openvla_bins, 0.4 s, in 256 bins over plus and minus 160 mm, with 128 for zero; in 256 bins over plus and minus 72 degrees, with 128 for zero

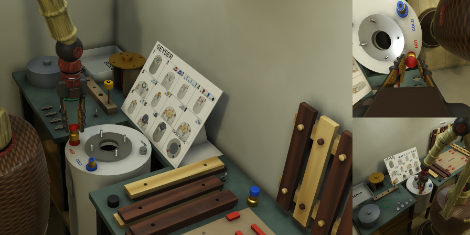R -341 25 1580, -7 84 53, -92 16 -36, 34. Base. Camera 986, 7 -84 -54

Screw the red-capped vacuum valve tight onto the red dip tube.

128 128 128 128 128 128 94 128 128 128
